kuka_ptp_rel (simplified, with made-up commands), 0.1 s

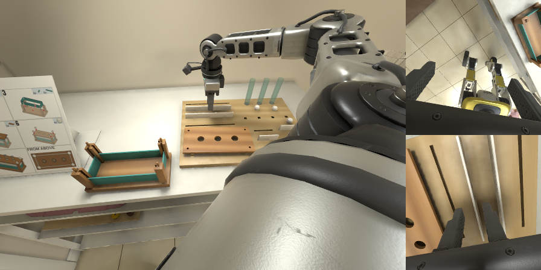R joints 95 78 -108 91 -89 77 -32, 409 -471 945, 0 0 -100, 69 -72 0, 29. L joints 145 40 -112 101 132 -98 56, 365 171 1254, 0 0 -100, 0 -100 0, 110. Torso joints 463. Base. Head -49 48. Camera 91 -60 1334, 44 -51 -74, -76 -65 0

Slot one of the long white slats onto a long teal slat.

R: PTP_REL {A1 -2.07, A2 -0.92, A3 -0.54, A4 -1.45, A5 0.53, A6 -2.35, A7 -0.69}
R: GRIP(19.7)
L: PTP_REL {A1 -0.02, A2 -0.07, A3 0.00, A4 -0.07, A5 0.01, A6 0.00, A7 -0.01}
